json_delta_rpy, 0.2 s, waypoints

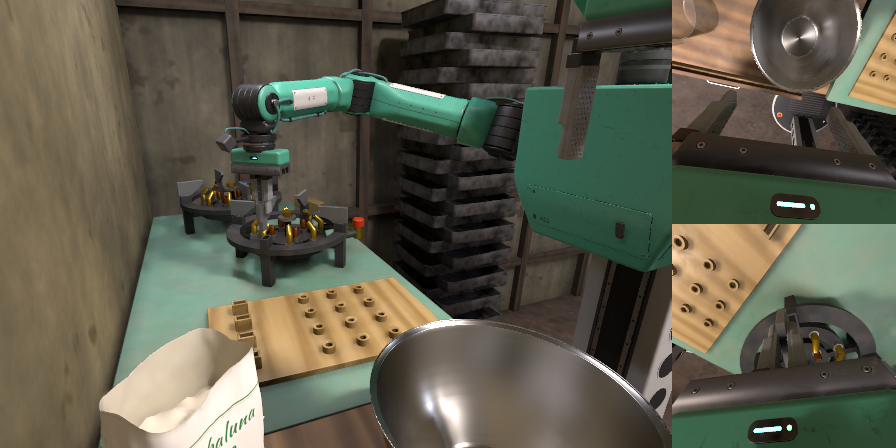R 659 -330 194, 1 0 -100, 74 -68 0, 9. L 507 277 377, 0 0 -100, 0 -100 0, 110. Base. Camera 828 445 420, -38 -87 -32, -92 40 0

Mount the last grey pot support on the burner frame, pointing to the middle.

{"right": {"position": {"x": -9.2, "y": -26.5, "z": -7.0}, "rotation": {"roll": -0.4, "pitch": 0.3, "yaw": 5.5}, "grip": 0.00}, "left": {"position": {"x": 0.1, "y": -0.3, "z": 0.3}}}
